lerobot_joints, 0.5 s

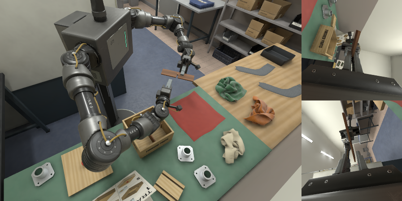R joints 80 50 -111 118 15 23 -21, 444 -56 1084, 0 100 1, 0 1 -100, 28. L joints 75 46 -99 109 7 27 -19, 494 43 1085, 0 -100 0, 0 0 100, 5. Torso joints 762. Base. Camera 510 -648 1639, -18 62 -77, 95 31 4
{"right_j1.pos": 79.8, "right_j2.pos": 49.8, "right_j3.pos": -111.3, "right_j4.pos": 118.4, "right_j5.pos": 15.2, "right_j6.pos": 23.0, "right_j7.pos": -21.0, "right_grip.pos": 25, "left_j1.pos": 74.5, "left_j2.pos": 45.9, "left_j3.pos": -98.9, "left_j4.pos": 108.8, "left_j5.pos": 6.7, "left_j6.pos": 27.3, "left_j7.pos": -18.9, "left_grip.pos": 5, "t1.pos": 761.8, "forward.pos": 0.0, "left.pos": 0.0, "turn_left.pos": 0.0}

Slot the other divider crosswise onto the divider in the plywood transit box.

{"right_j1.pos": 79.8, "right_j2.pos": 50.2, "right_j3.pos": -111.3, "right_j4.pos": 118.3, "right_j5.pos": 15.0, "right_j6.pos": 23.6, "right_j7.pos": -21.0, "right_grip.pos": 25, "left_j1.pos": 74.5, "left_j2.pos": 45.9, "left_j3.pos": -98.9, "left_j4.pos": 108.8, "left_j5.pos": 6.7, "left_j6.pos": 27.2, "left_j7.pos": -18.9, "left_grip.pos": 0, "t1.pos": 761.8, "forward.pos": 0.2, "left.pos": 0.0, "turn_left.pos": 0.0}
